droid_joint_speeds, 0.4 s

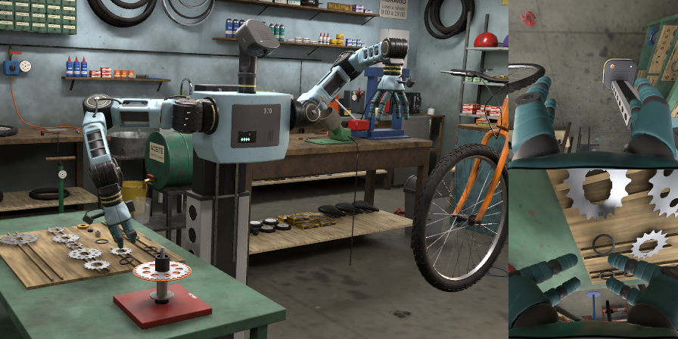R joints 85 130 -116 116 -83 66 -10, 176 -481 70, 2 29 -96, -99 17 3, 34, tips 19 -25 110, 19 25 110, -19 25 110, -19 -25 110. L joints 11 128 10 106 133 -98 109, 352 368 445, 0 0 -100, 0 -100 0, 112, tips 19 66 131, 19 -66 131, -19 -66 131, -19 66 131. Torso joints 718. Base. Camera 1720 -1132 595, -81 57 -17, 57 82 4

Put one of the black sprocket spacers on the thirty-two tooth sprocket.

[-0.03, -0.04, -0.16, -0.05, -0.04, -0.14, -0.12, 0.69, 0.000, 0.000, 0.000, 0.000, 0.000, 0.000, 0.000, 0.000, 0.000, 0.000, 0.000, 0.000, 0.00, 0.01, 0.01, -0.02, 0.01, -0.01, -0.01, 0.00, 0.000, 0.000, 0.000, 0.000, 0.000, 0.000, 0.000, 0.000, 0.000, 0.000, 0.000, 0.000, -0.006, 0.000, 0.000, 0.000]
